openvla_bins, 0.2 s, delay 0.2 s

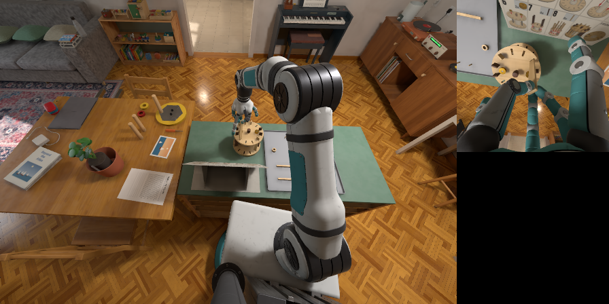R 69 -168 893, 0 52 86, -70 -61 37, 3, tips 0 -9 146, 90 -29 145, 6 8 147, -6 8 147, -89 -29 145. Base. Camera 995, 0 -51 -86

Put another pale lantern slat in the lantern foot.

128 130 131 128 128 128 0 128 128 128 128 128 128 128 128 128 128 128 128 128 128 128 128 128 128
